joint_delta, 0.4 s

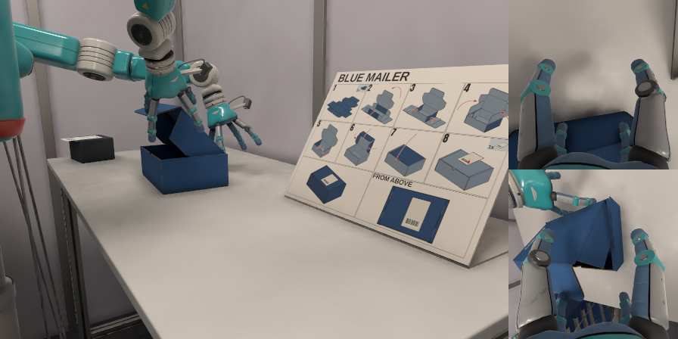R joints 118 52 -127 127 -129 20 99, 416 -104 172, 33 44 -84, -82 -32 -48, 126, tips 0 -73 123, 73 0 123, 0 73 123, -73 0 123. L joints 77 4 -64 35 -105 62 -10, 612 -30 69, 23 -28 -93, 57 -74 36, 126, tips 0 73 123, 73 0 123, 0 -73 123, -72 0 123. Torso joints 520. Base. Camera 74 -947 244, 54 82 -21, 83 -55 -2

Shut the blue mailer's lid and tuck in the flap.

R415485524474451514511499t500501500i500500500m500500500r501500500 L501501500501500501500500t500500500i500500500m500501500r500500500 B500500500
